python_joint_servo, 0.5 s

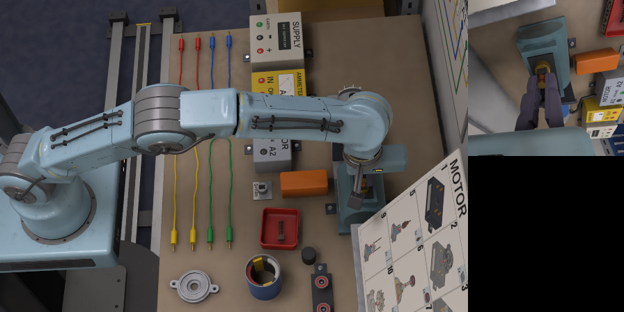R joints 15 48 21 62 -42 86 -111, 699 -63 157, 0 -1 -100, -100 -1 0, 8. Torso joints 506. Camera 606 -789 1434, -10 53 -84, 99 0 -11
arm.servo_j([0.266, 0.838, 0.362, 1.084, -0.726, 1.498, -1.941])
arm.gripper.move(0.008)
torso.move(0.506)

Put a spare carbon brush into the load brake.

arm.servo_j([0.268, 0.847, 0.363, 1.104, -0.718, 1.462, -1.922])
arm.gripper.move(0.000)
